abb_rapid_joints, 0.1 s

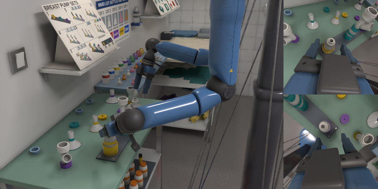R joints -4 -4 108 15 -89 -47, 456 -134 959, 22 27 -94, 79 -62 1, 68. L joints 36 -10 95 56 -79 -84, 448 260 943, 60 -57 -56, -66 -75 5, 72. Torso joints 831. Base. Camera 44 1126 1485, 28 -88 -39, -95 -30 -2
T_ROB_R: MoveAbsJ [-3.8,-4.3,107.8,14.8,-89.1,-46.7], vmax, fine, tool0;
T_ROB_R: g_MoveTo 67.8;
T_ROB_L: MoveAbsJ [36.1,-9.5,94.8,56.1,-78.7,-84.4], vmax, fine, tool0;
T_ROB_L: g_MoveTo 71.7;
Set_torso [831.0];
Set_base [0.0,0.0,0.0];

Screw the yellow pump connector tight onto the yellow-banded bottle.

T_ROB_R: MoveAbsJ [-1.0,4.6,99.6,8.5,-96.6,-49.6], vmax, fine, tool0;
T_ROB_L: MoveAbsJ [44.3,-6.9,82.8,65.9,-83.6,-102.3], vmax, fine, tool0;
Set_base [0.0,0.1,0.0];
